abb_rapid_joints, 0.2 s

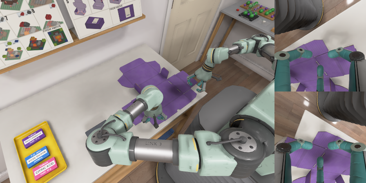R joints 65 51 -84 128 100 -96 16, 366 -175 858, 0 17 -99, 1 99 17, 44, tips 0 -30 133, 26 15 132, -26 15 132. L joints 74 51 -96 128 98 -86 14, 368 174 858, 0 -18 -98, 1 98 -18, 44, tips 0 30 133, 26 -15 133, -26 -15 133. Torso joints 387. Base. Camera 115 497 1624, 46 -37 -80, -60 -80 2
T_ROB_R: MoveAbsJ [64.7,50.5,-83.6,128.4,100.2,-95.6,16.0], vmax, fine, tool0;
T_ROB_R: g_MoveTo 43.8;
T_ROB_R: Set_thumb [0.0,-30.1,133.0];
T_ROB_R: Set_index [26.0,14.7,132.4];
T_ROB_R: Set_middle [-26.0,14.6,132.4];
T_ROB_L: MoveAbsJ [74.1,50.6,-95.6,128.1,97.6,-86.1,13.6], vmax, fine, tool0;
T_ROB_L: g_MoveTo 44.0;
T_ROB_L: Set_thumb [0.0,29.8,132.9];
T_ROB_L: Set_index [26.1,-15.3,132.6];
T_ROB_L: Set_middle [-26.0,-14.8,132.5];
Set_torso [387.2];
Set_base [0.0,0.0,0.0];

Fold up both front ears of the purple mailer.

T_ROB_R: MoveAbsJ [59.9,49.3,-83.9,125.3,94.5,-93.0,13.3], vmax, fine, tool0;
T_ROB_R: g_MoveTo 44.1;
T_ROB_R: Set_thumb [0.0,-30.8,133.7];
T_ROB_R: Set_index [26.1,14.9,132.3];
T_ROB_R: Set_middle [-26.1,14.9,132.3];
T_ROB_L: MoveAbsJ [69.3,49.1,-96.0,125.0,92.2,-83.6,11.8], vmax, fine, tool0;
T_ROB_L: g_MoveTo 44.1;
T_ROB_L: Set_index [25.9,-15.0,133.1];
T_ROB_L: Set_middle [-26.0,-15.0,132.8];
